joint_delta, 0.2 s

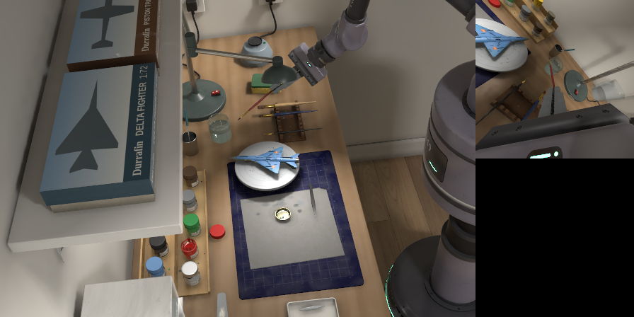R joints 50 60 106 109 50 -59, 513 -334 143, 78 -3 -62, 53 -49 69, 3. Torso joints 211. Camera 599 1005 1277, 3 -69 -72, -99 7 -10

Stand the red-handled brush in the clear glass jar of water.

R478482474514464392498
